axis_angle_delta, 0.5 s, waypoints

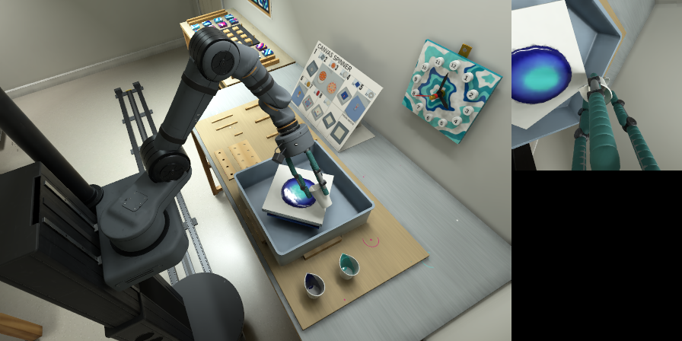R 561 -62 1012, 15 -62 -77, 92 -19 33, 50. Base. Camera 233 -469 1737, 20 60 -77, 90 -42 -9

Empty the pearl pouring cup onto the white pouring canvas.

position: -1.6 4.8 0.5; rotation: -0.98 -0.18 0.04 19.9; gripper: 4.9
base: 0.0 0.0 0.0
